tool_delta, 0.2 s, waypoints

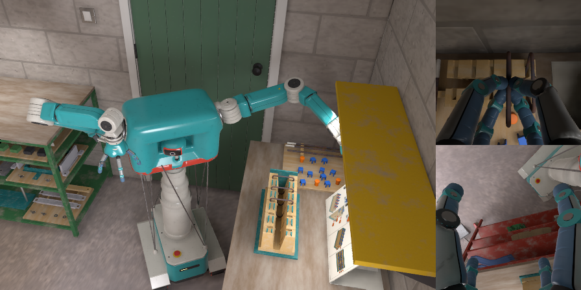R -358 998 1116, 0 100 0, 95 0 33, 126, tips 0 -73 123, 72 0 123, 0 72 123, -72 0 123. L 637 1138 1317, 58 81 -11, 43 -41 -80, 5, tips 0 10 124, 10 0 124, 0 -8 123, -8 0 123. Base. Camera 1287, 1 62 78, 100 -1 0

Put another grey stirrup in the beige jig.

R499500500 L508505445490512500495t500494497i491501496m501505497r506501497 B501500500
